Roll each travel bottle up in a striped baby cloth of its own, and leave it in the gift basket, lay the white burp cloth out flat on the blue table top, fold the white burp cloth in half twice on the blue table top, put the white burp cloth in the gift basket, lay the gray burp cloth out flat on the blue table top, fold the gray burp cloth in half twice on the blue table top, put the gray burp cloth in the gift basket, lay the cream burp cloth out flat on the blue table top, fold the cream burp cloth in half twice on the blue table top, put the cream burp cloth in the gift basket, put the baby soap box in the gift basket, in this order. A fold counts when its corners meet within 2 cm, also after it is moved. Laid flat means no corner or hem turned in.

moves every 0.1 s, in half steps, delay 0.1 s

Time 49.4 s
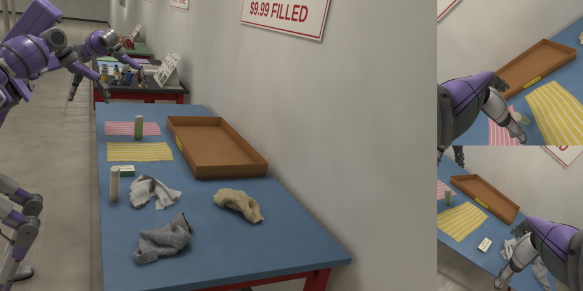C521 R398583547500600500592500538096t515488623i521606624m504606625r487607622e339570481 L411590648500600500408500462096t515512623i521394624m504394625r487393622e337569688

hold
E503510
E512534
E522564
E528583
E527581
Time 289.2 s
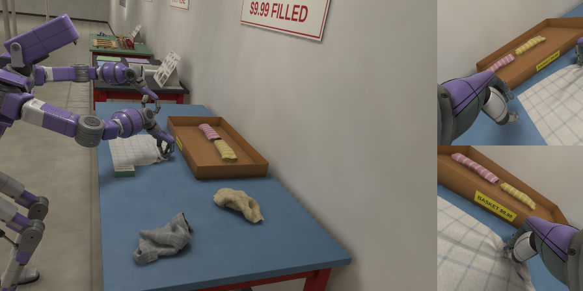C521 R458663623499600505596500528000t515539624i522550626m504549624r488547621e398615547 L425636692498599485403495478031t515476624i521431625m504430625r487430622e328599704

R501506498
R498502499
R498494499
R496486499501498498500
R496480499501498496500
R496476499
R496476500501498496500
R496476500
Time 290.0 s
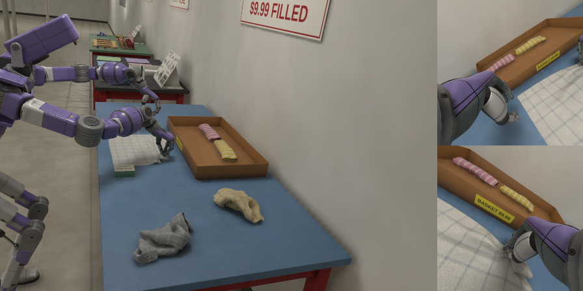C521 R457658623500600506596498529000t515539624i522550626m504549624r488547621e398614545 L425636692498599485403495478031t515476624i521431625m504430625r487430622e328599704

R496474499501498496500
R496474499
R496476499501500496500
R494476500
R494476500501498498500
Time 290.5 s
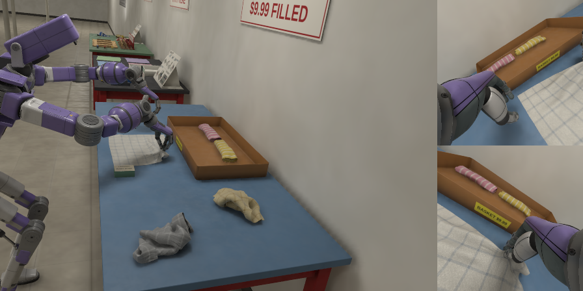C521 R456652623504600507595494530000t515539624i522550626m504549624r488547621e399612543 L425636692498599485403495478031t515476624i521431625m504430625r487430622e328599704

R496476500501498498500
R498480499500498496500
R498480499
R498486499501500498500
R498490499
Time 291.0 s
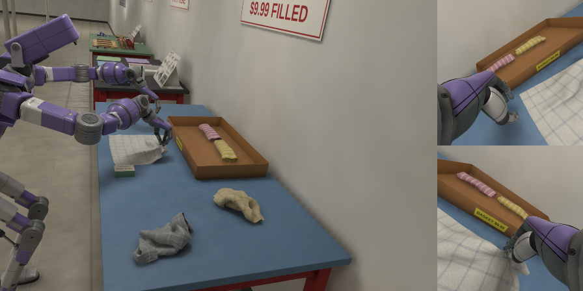C521 R455646623506600507595492531000t515539624i522550626m504549624r488547621e399610542 L425636692498599485403495478031t515476624i521431625m504430625r487430622e328599704

hold
R500498500
hold
hold
R500502500501500496500e501494496
R503504499503500492500e500496489
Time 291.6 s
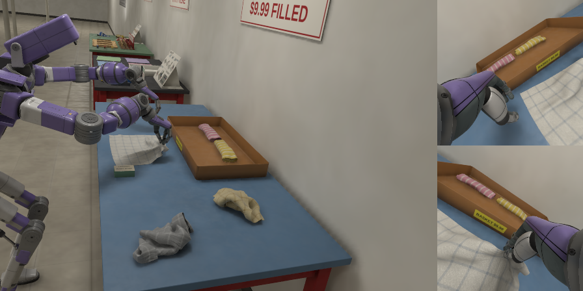C521 R455645623507599508595491531000t515539624i522550626m504549624r488547621e399609541 L425636692498599485403495478031t515476624i521431625m504430625r487430622e328599704

R507504498504500489500e498506489
R509506499505500487500
R509508499506500483500
R510510497505500481500
R511512498506500479500
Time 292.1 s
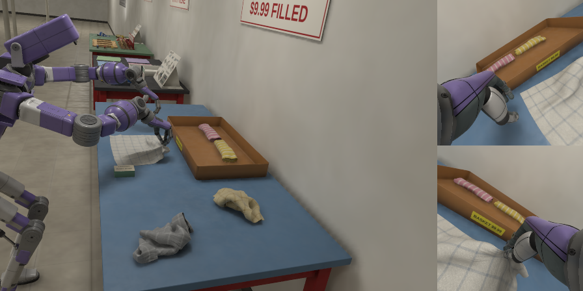C521 R457647623519598512593479531000t515539624i522550626m504549624r488547621e398612538 L425636692498599485403495478031t515476624i521431625m504430625r487430622e328599704

R511512498508500479500
R511510498508500479500
R511510498508500479500
R511512500508500479500
R511512498506500479500
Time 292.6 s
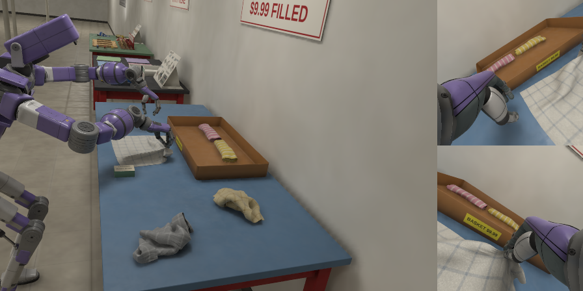C521 R461650623538591518586458528000t515539624i522550626m504549624r488547621e396618535 L425636692498599485403495478031t515476624i521431625m504430625r487430622e328599704

R511510498506500479500
R511510498508500479500
R511510498507500481500
R511510498506500483500e492516497
R508506501505500487500
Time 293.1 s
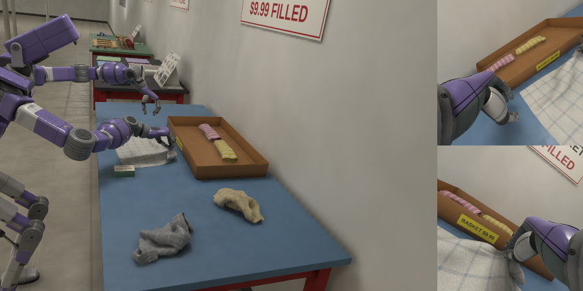C521 R464652622552582523578443526000t515539624i522550625m504549624r488547621e394624533 L425636692498599485403495478031t515476624i521431625m504430625r487430622e328599704

R504506500503500491500
hold
hold
hold
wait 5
L494500493501502498500
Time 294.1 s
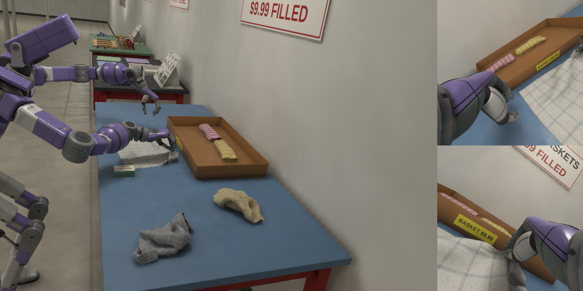C521 R465652622557579524575439525000t515539624i522550625m504549624r488547621e393625533 L425636692498599485403495478031t515476624i521431625m504430625r487430622e328599704

L488502485503504499500m500501500
L481504476503506499500
L476506468504508500500t500499500r500501500
L470508459505510498500
L468510454505510498500i500501500e474500512
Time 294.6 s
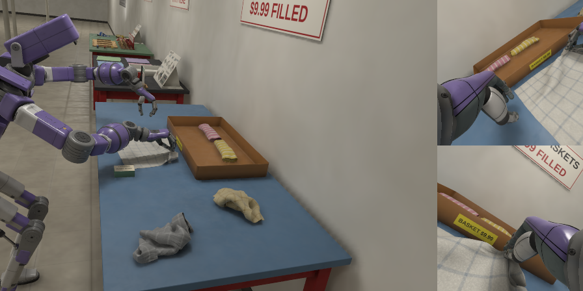C521 R465652622557579525575439525000t515539624i522550625m504549624r488547621e393625533 L419638684499599489401497485030t515475624i521431625m504431625r487430622e324600707

L466514453505510498500e477500511
L466516453505510498500t500499500r500501500
L468520454503510499500m500501500
L471522453503508499500m501500500
L472524455503506499500i500501500m500501500
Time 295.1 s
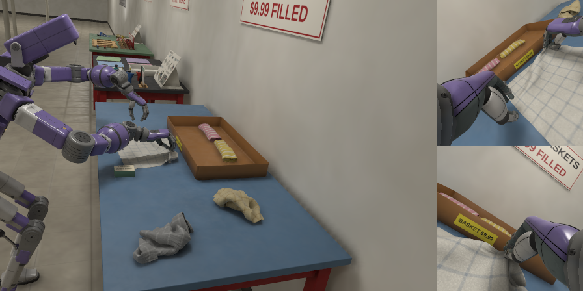C521 R465652622557579524575439525000t515539624i522550625m504549624r488547621e393625533 L411642674500600493400500492028t515475624i521432625m504431625r487431622e319601709

L471526453503506499500m500499500r500501500
L474528454502504501500t501495499i500503499m500501500
L474530454502504501500t500499500i500501500
L476534455
L479536458i500499500m500501500
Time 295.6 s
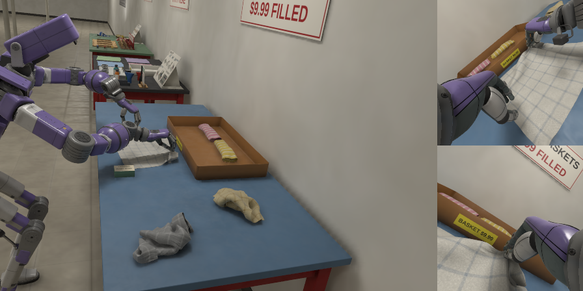C521 R465652622557579524575439525000t515539624i522550625m504549624r488547621e393625533 L404650661500600495400500496025t515473624i521433625m504432625r487432622e319605708

L482538461e506514496
L483542464e506514496
L486540469
L488536474
L492528480
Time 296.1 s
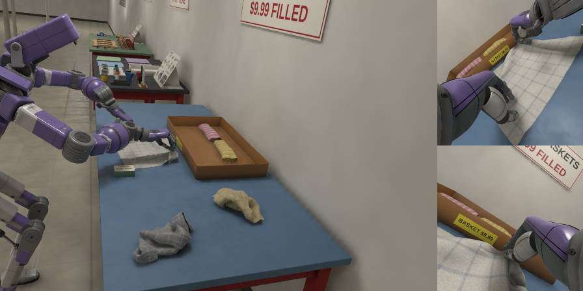C521 R465652622557579524575439525000t515539624i522550625m504549624r488547621e393625533 L400661652500600495400500496025t515473624i521433625m504433625r487432622e320610707

L496520488
L498510495
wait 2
L500500500
L500502500
L500504500
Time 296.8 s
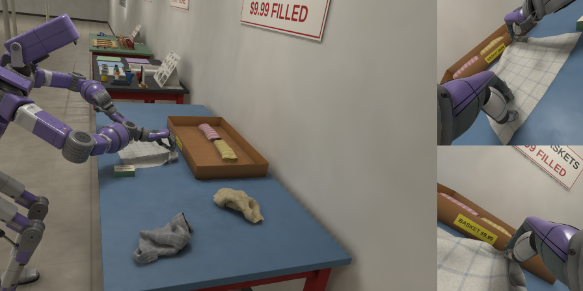C521 R465652622557579524575439525000t515539624i522550625m504549624r488547621e393625533 L399663651500600495400500496025t515473624i521433625m504433625r487432622e321611706

L501506498
hold
L498506499
Lt501500500
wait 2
R499500502 L497506501m500499501
R497502503499500502500 L495506502
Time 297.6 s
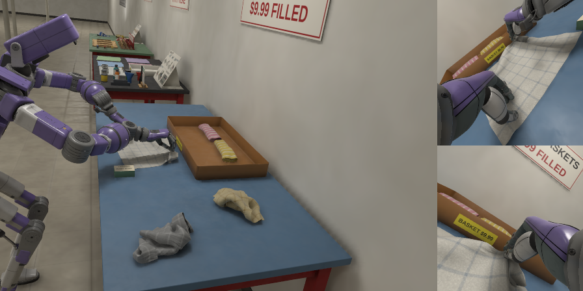C521 R465652622557579524575439525000t515539624i522550625m504549624r488547621e393625533 L399663651501600495400500496025t515473624i521433625m504433625r487432622e321612706

R493504506499500504500 L490506503
R491506507499500504500 L487506506t501501500
R488508508498500506500 L485506507
R488510508497500508500 L482506508m499500501
R488508508497500509500 L482506508
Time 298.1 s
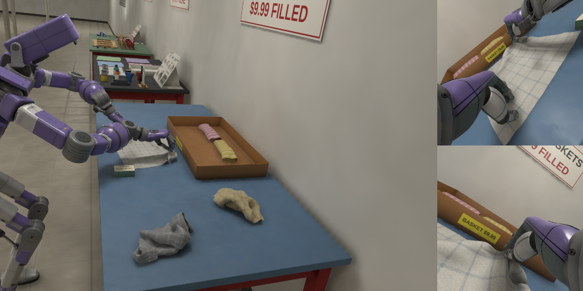C521 R463654624553581523577442526000t515539624i522550625m504549624r488547621e393625534 L397663652501600495400501496026t516473624i521433625m504432625r487432622e318612707

R488510510496500511500 L481506510
R488510510496500511500 L481506510t499501501
R488510508496500511500 L481508510
R488508508495500513500 L481508510
R488508508497500514500 L481508510
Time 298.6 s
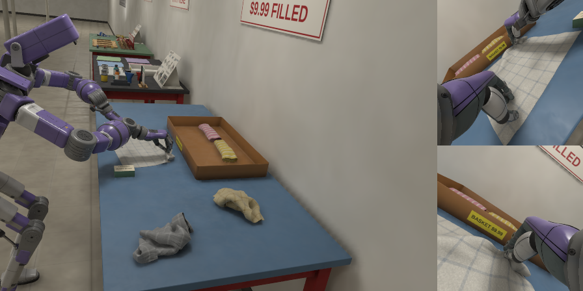C521 R459657626545587520582451528000t515539624i522550626m504549624r488547621e394624537 L393663654501600495400501496025t516473625i521433625m503433625r487432622e313611709

R490508509496500516500 L481508510t499502500m500499500
R490510509494500515500 L482508508
R491508507494500515500e508484514 L482508508t499503500
R491508507494500517500 L484506509m501500500
R493506508494500517500 L485506507
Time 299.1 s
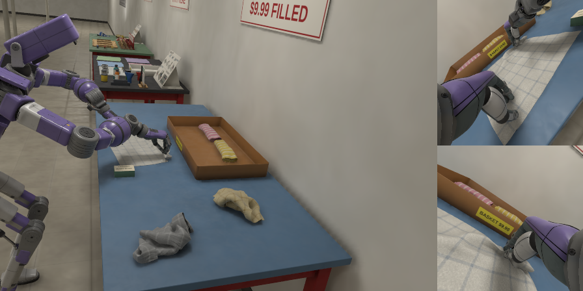C521 R456659628533593516588464529000t515540624i522550626m504549624r488547621e396621540 L389663656501600495400501496025t515473624i521433625m504432625r487432622e309610711

R493508508494500517500 L485506507m501501501
R494506504495500513500 L487506506t499503500
R494504504498500512500 L490506505
R497502503498500510500 L492508504
R497502503497500508500 L492508504m499500500
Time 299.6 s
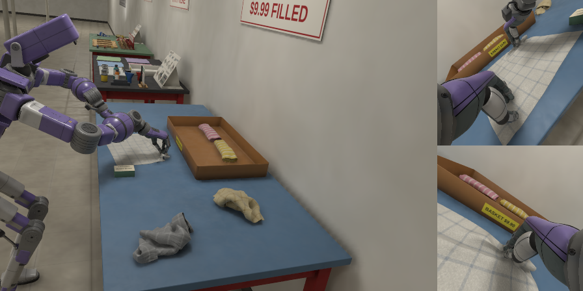C521 R454661629520597513592477531000t515540624i522550626m504549624r488547621e396620543 L386663657501600495400501496027t515475624i521433625m505433625r487432622e306610711

hold
Lt500499500r500502500
Lt501494499i499503500m500502500r500505500
Lt501487497i499506498m500504499
Lt502484496i500508498m500505499
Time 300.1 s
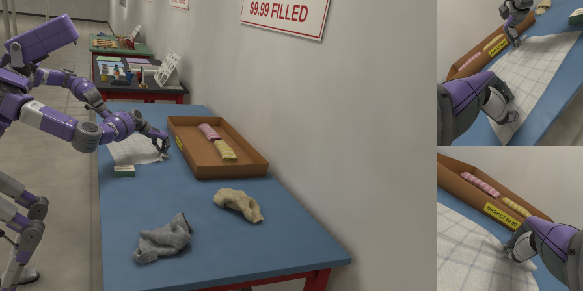C521 R453661629518598512593479531000t515540624i522550626m504549624r488547621e397619544 L385663657501600495400501496018t515469623i521436625m504435624r487436622e306610711

R502502501499500502500 Lt501492498i500504499m500503500r500502500
R502502501499500504500 L499504502t500501501i500500501m500501501r500502500
R500500500497500508500 Lt499505502i500498501r500503500
R500502500497500509500 Lt499505502r500503500
R502502501496500511500 Lt499504501i500499501
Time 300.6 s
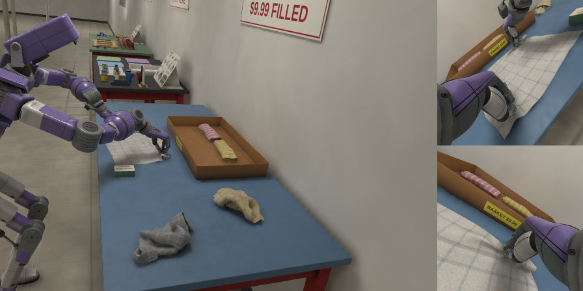C521 R453661629514598510593483531000t515540624i522550626m504549624r488547621e397619545 L385663657501600495400501496010t516464622i521439624m504438624r487440622e306610711

R501504503496500511500 Li500499501r500502500
R502504501495502513500 Lt500504501
R500504500495502513500
R500502500498500512500 Lt500503501i500498500
R499502502498498510500
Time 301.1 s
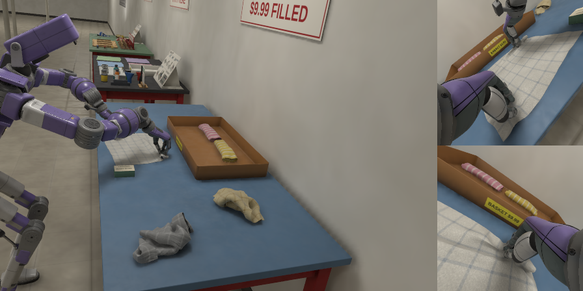C521 R453662629502600506595496531000t515540624i522550626m504550624r488547621e397617549 L385663657501600495400501496013t515467623i521439625m504438624r487442622e306610711

R502502501497500508500
R502502501498500506500
hold
hold
Lt500503501
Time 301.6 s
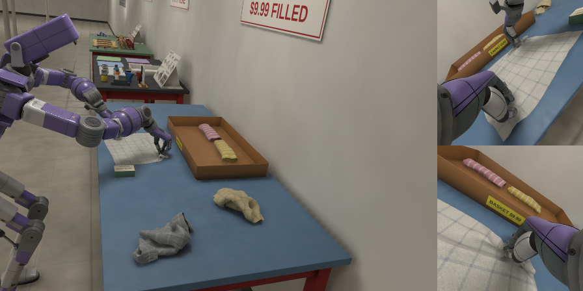C521 R453663629498600505595500532000t515540624i522550626m504550624r488547621e398616550 L385663657501600495400500496014t516467623i521437625m504438624r487442622e306610711

R502500501t503526487i498485493m500498498r499505501
R506500502t501504497i499504500m500511501r499515502
R508500503t501483500i501519500m500522502r500524501
R506502502t503478501i504522499m500518501r500518500
R506500502t501478501i502520499m500514500r501509499
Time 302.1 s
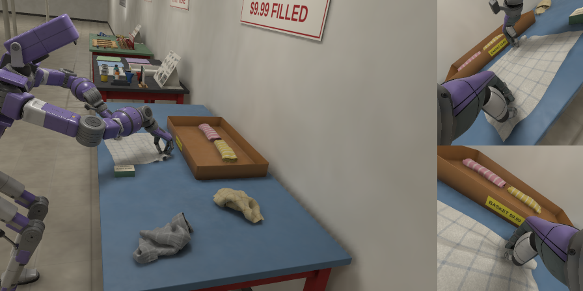C521 R454663630498600505595500532031t515524624i521570625m504570625r487570622e398616551 L385663657501600495400500496014t516467623i521437625m504438624r487442622e306610711

R508500503t500491500i501508499m500507500r501506499
R508500503t500498500i500502500
R508500503m500501500
R508502503
R505504504i500499500m500499500
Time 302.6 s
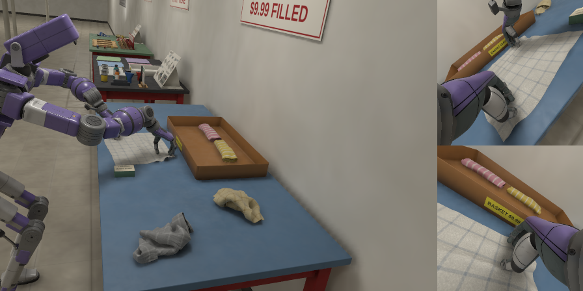C521 R456663630498600505595500532040t515519624i521575625m504575625r488575622e397616553 L385663657501600495400500496014t516467623i521437625m504438624r487442622e306610711

R505504504
R506504502
R508504503m500501501
R508504503
Rm500502501
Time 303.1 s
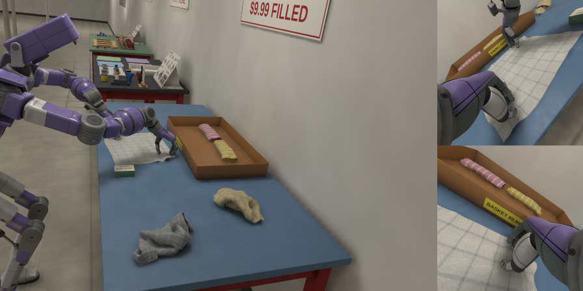C521 R458663631499600505595500532039t515519624i521574625m504572625r488575622e397616555 L385663657501600495400500496014t516467623i521437625m504438624r487442622e306610711

Rm500503501
hold
Rm500504501
Rm500504501
Rm500504502
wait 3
R501498498i500501500m500504501 L499498502t499504501i500499501m500499501r500499500
R501490498t500499500m500505501r500501500 L497488501t499505501i500498501m500497501r500496500
R500478500 L500476500t500507501i500495501m500494501r500491500
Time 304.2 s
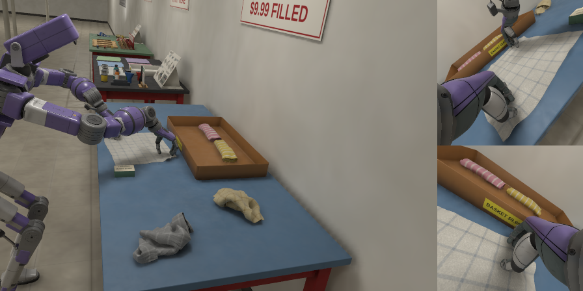C521 R458662631499600505595500532041t515519624i521574625m504576626r488575622e398615554 L385663657500600495400500496017t515469624i521436625m504437625r487441622e306609712

R500466500m500499499 L500466500t500503500i500498500m500497500
R498456493m500497499 L501462503t500504500i500496500m500496500r500492500
R497452486499498502500t500501500m500497499r500499500 L500460504499500502500t500501500i500499500m500499500r500497500
R493454478t500505500i500498500 L502464507t500503500i500497500m500497500r500497500
R490460471501496503500t500501500i500499500m500498500 L503470510499500504500t500502500
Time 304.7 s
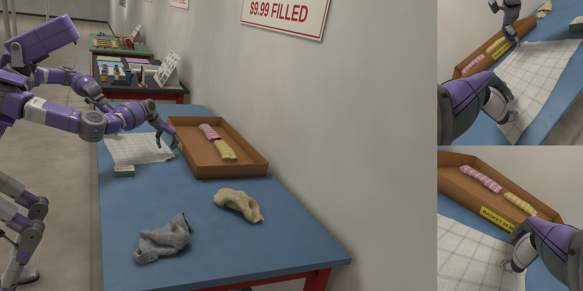C521 R457652629498600505595500533041t515519624i521575625m504575625r488575622e399611551 L385654658500600495400500496028t515475624i521432626m504432625r487431622e306605712

R489464462501494503500t500505500i500497500m500498500 L503476514499500504500t500502500i500498500m500498500r500498500
R488470457500492504500t500499500i500501500m500501500 L505478515499500504500t500502500i500498500m500498500e499480504
R487478455500492504500i500501500m500499500 L505482515498500506500r500499500
R486482452502492505500i500501500r500499500e499490446 L505486517r500499500
R484486451502492505500m500499500 L503492516496500505500
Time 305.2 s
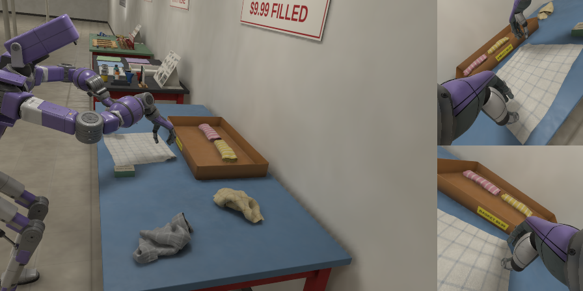C521 R454644619495600506593502538038t515521624i521574625m504574625r488575622e399609538 L386648661496600493400496496033t515477624i521429626m504429625r487429622e305602713

R484486451500494504500 L503494516t500501500
R486492457500494504500 L505496517499500504500
R489494462500494504500i500501500 L503498514499500504500
R491498471501496503500i500499500 L503498510499500504500
R494498481501496503500 L502498507
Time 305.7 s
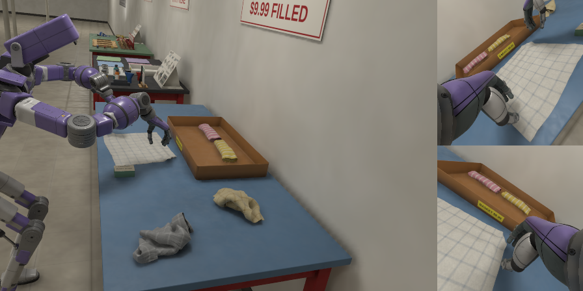C521 R450641607491599507590505543038t515521624i521574625m504573625r488574622e397608527 L387647665492599491400492496034t515478624i521429626m504429625r487428622e304601713

R497500490
hold
hold
R500500500
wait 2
L501502498
hold
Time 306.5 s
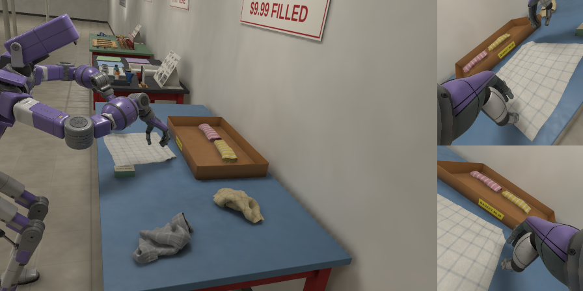C521 R449641606490599507589505545038t515521624i521573625m504573625r488574622e397608526 L387647666492599491400492496034t515478624i521429626m504429625r487428622e305601713

hold
L498500499
hold
hold
R503500503500504500500
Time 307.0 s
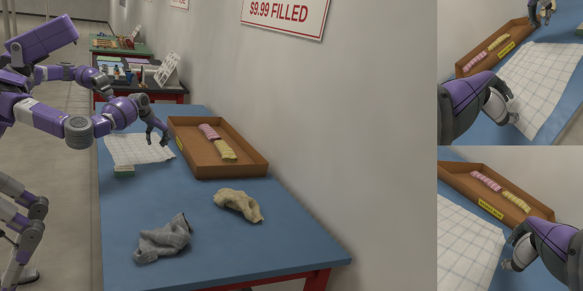C521 R450641605490599507589505544038t515521624i521573625m504573625r488574622e397608526 L387647666492599491400492496034t515478624i521429626m504429625r487428622e304601713

R506502507499510497500
R510502512499516497500
R513502516499520497500
R518504520499526497500
R520506522497528497500
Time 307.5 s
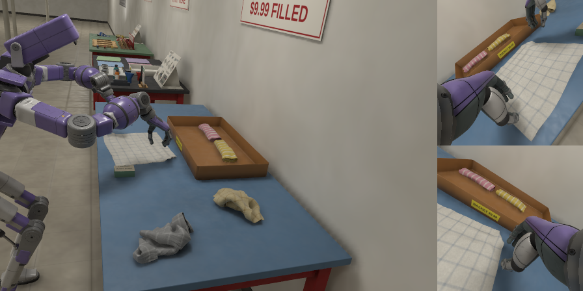C521 R453642609494600507596504527038t515521624i521573625m504573625r488574622e398609532 L387647666492599491400492496034t515478624i521429626m504429625r487428622e304601713

R521508525497530497500
R521510523497530497500
R521514523497530497500
R521518525497532497500
R523522525498532495500
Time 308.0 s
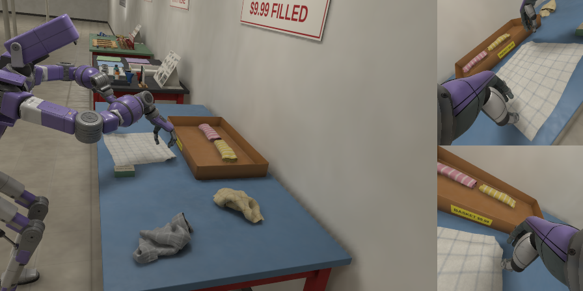C521 R458645615497600506600503503038t515521624i521573625m504573625r488574622e400609545 L387647666492599491400492496034t515478624i521429626m504429625r487428622e304601713

R523526525500528496500e500498553
R522534521499524497500
R521536518499520497500
R519542513499514497500
R514542509
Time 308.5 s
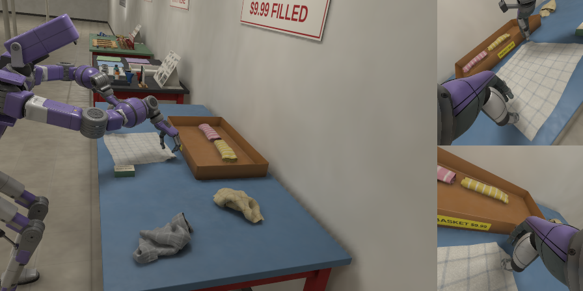C521 R464654620501600505598500482038t515521624i521573625m504573625r488574622e398610558 L387647666492599491400492496034t515478624i521429626m504429625r487428622e304601713

R509542503
R505538504500500500500
R504526501
R502520501
hold
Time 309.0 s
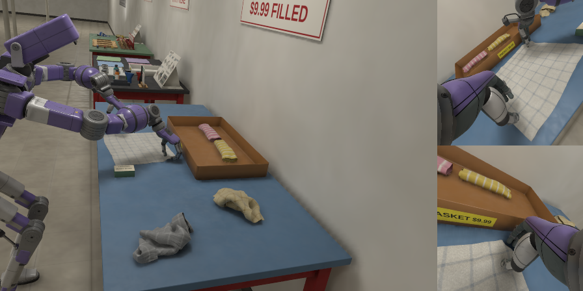C521 R466662621501600505598500481038t515521624i521573625m504573625r488574622e397614561 L387647666492599491400492496034t515478624i521429626m504429625r487428622e304601713

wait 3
R500502500
R500506500
hold
R500508500
hold
hold
Rm500500501 L502500501
hold
R498506499t501501501
hold
hold
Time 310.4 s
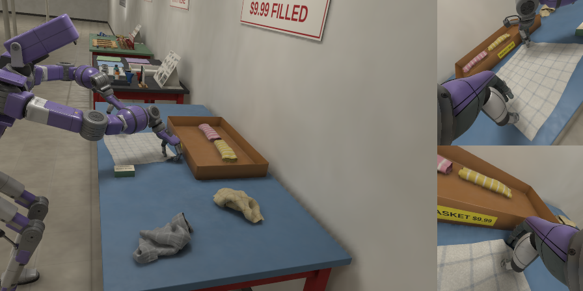C521 R466663621501600505598500482037t515521625i521573625m504573625r488574622e397614560 L387647666492599491400492496034t515478624i521429626m504429625r487428622e305601713

R500508500
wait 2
Rt500505500i500498501m500497500r500497500
Rt500507500i500496501m500494500r500495500
R500506500t500507499i500495500r500495500
Rt500507499i500493499m500494499r500495500
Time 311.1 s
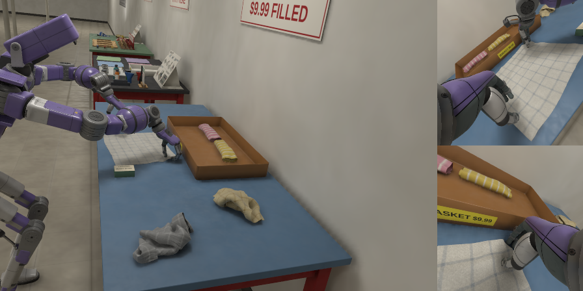C521 R466663621501600505598500482027t515526625i521568626m504567625r488569622e397614561 L387647666492599491400492496034t515478624i521429626m504429625r487428622e304601713

Rt500507500i500493500m500494500r500495500
Ri500495500r500495500
Rt500505500i500495500m500495500r500495500
Rt500507499i500494500m500495500r500495500
R500508500t500507499i500495500m500495500r500495500
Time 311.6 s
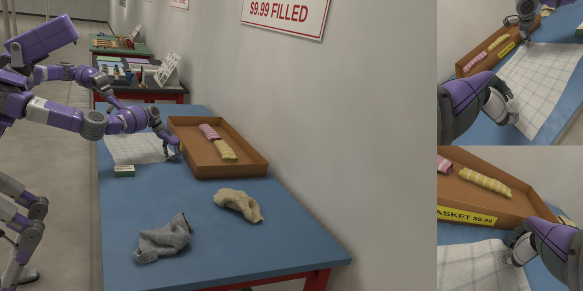C521 R466663621501600505598500482014t515531625i521560626m504560625r488561622e397614561 L387647666492599491400492496034t515478624i521429626m504429625r487428622e305601713

Rt500506500i500494500m500495500r500495500
Rt500505500i500494500m500495500r500495500
R501506498t501506500i500494500m500495500r500495500
Rt501507499i500493499m500494500r500495500
Rt500508499i500493498m500494499r500495500
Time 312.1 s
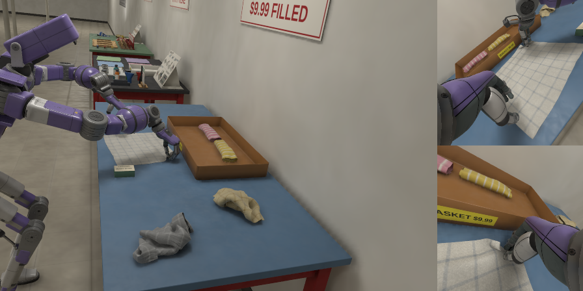C521 R466663621501600505598500482001t515537625i522553626m504552626r488553622e397614561 L387647666492599491400492496034t515478624i521429626m504429625r487428622e305601713

Rt500504499i499495499r500494500
Rt501512496i499493497m500497498
Rt502518494i498490496m501495497r500497500
Rt502523491i498488495m501494496
hold
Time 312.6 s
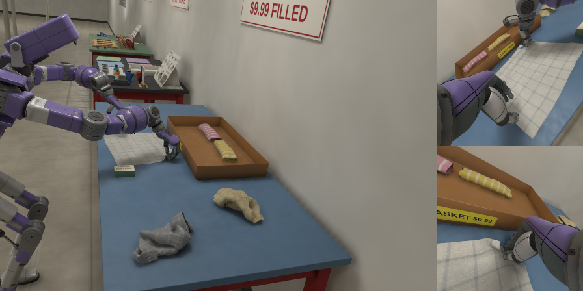C521 R466663621501600506598500482000t514537625i519550625m504551626r488547622e397614561 L387647666492599491400492496034t515478624i521429626m504429625r487428622e305601713

Rt503523492m500494497
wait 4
R499504497
R499498497
R498490499
R496482500499500497500
R493476502
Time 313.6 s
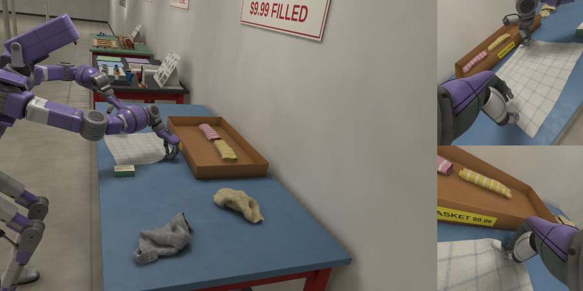C521 R465661621502600505598499482000t514537625i519550625m504551626r488547622e397613560 L387647666492599491400492496034t515478624i521429626m504429625r487428622e305601713

R492474504499500497500
R490472505499500497500
R486472503500500496500
R483474505500500496500
R481478506500500496500
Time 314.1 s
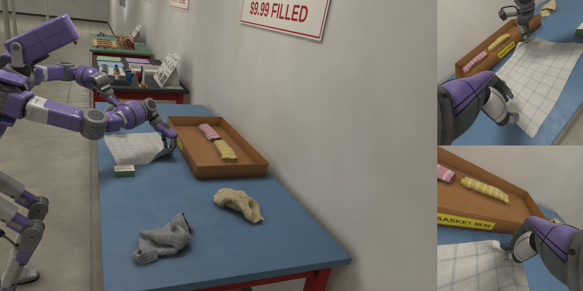C521 R462654622505600504598496481000t514537625i519550625m504551626r488547622e398612558 L387647666492599491400492496034t515478624i521429626m504429625r487428622e305601713

R478482509498500493500
R475486510498500493500
R473488509498500493500
R471490509498500493500
R471492510498500493500
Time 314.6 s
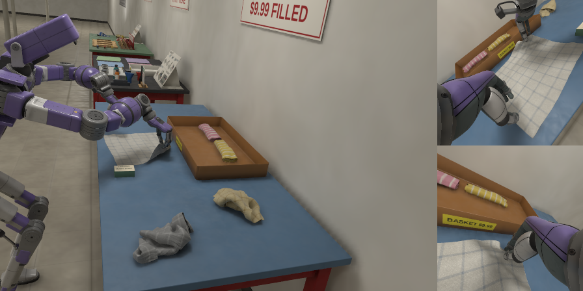C521 R455650625512599503598488482000t514537625i519550625m504551626r488547622e398612556 L387647666492599491400492496034t515478624i521429626m504429625r487428622e305601713

R471494510498500493500
R471496510498500493500e501498498
R471498510499500491500
R471500510497500490500
R471504510497500490500
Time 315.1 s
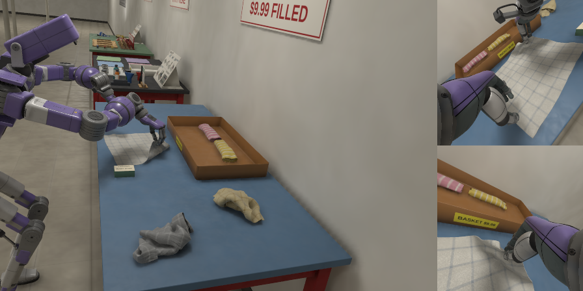C521 R448649627519598502597481482000t514537625i519550625m504551626r488547622e398613556 L387647666492599491400492496034t515478624i521429626m504429625r487428622e305601713

R471510510499500491500
R471514509499500491500
R474518507497500490500
R478518509497500490500
R478520507498500493500
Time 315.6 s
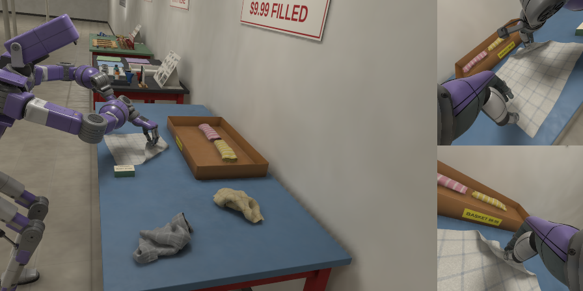C521 R441653629529596500594472482000t513537625i519550625m504551626r488547622e397616558 L387647666492599491400492496034t515478624i521429626m504429625r487428622e305601713

R478522507498500493500
R483522506498500493500
R487518506498500493500
R490516503500500496500
R493510502499500497500
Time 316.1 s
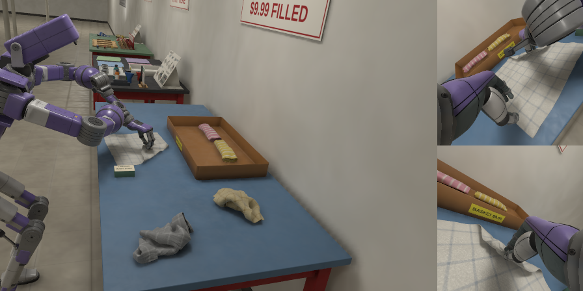C521 R437657631534594499593467482000t513537625i519550625m504551626r488547622e395620559 L387647666492599491400492496034t515478624i521429626m504429625r487428622e305601713

R496506500
hold
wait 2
Rt503521492i501490496m501495497r500501500
R502500501501500503500t502514495i501495498m500498498r500503500
R502500501502500507500t501502498i502506500m500506499r500508500
